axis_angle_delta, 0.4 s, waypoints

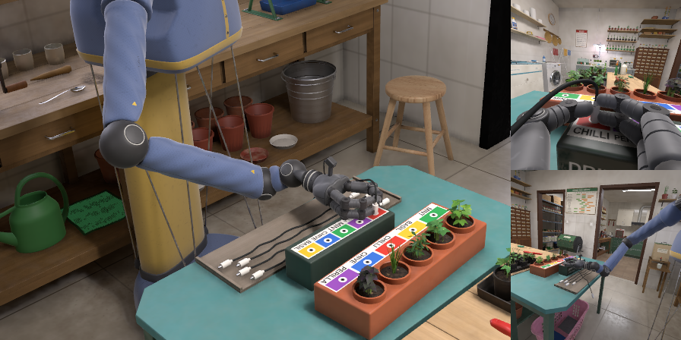R 856 -349 889, 99 -17 -3, -17 -99 2, 4, tips 0 -15 159, 15 10 160, -15 13 161. Base. Camera 1501 -1843 1878, -49 73 -47, 85 52 -7

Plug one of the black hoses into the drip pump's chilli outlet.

position: 0.1 0.0 -0.1; rotation: -0.18 0.98 0.05 0.4; gripper: 0.0; thumb: 0.0 0.6 -0.5; index: 0.0 -0.2 -0.4; middle: 0.0 -0.6 -0.5
base: 0.0 0.0 0.0
